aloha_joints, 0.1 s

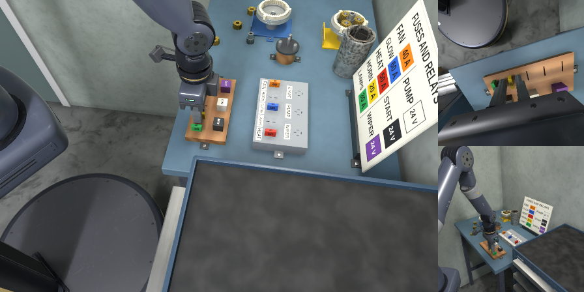R joints 34 50 99 0 32 24, 400 -224 33, -1 1 -100, 84 54 0, 22. Torso joints 494. Base. Camera 86 -571 605, 40 37 -84, 66 -75 -1
[0.586, 0.876, 1.723, 0.006, 0.552, 0.414, 0.20, 0.494, 0.000, 0.000, 0.000]

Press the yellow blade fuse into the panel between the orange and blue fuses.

[0.586, 0.878, 1.721, 0.006, 0.550, 0.414, 0.20, 0.494, 0.000, 0.000, 0.000]
